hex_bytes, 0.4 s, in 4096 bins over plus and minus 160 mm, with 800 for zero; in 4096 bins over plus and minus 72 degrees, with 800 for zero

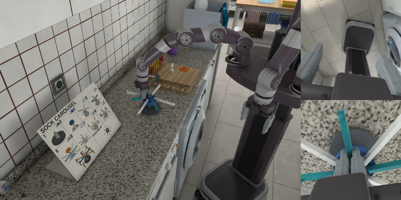R -41 864 1204, 1 100 1, -36 0 93, 8. L 443 691 770, 0 100 0, -60 0 80, 94. Base. Camera 971, 0 59 80, 100 0 0

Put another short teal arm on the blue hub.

7FB80287D800800800FFF800800800800800800000800800800
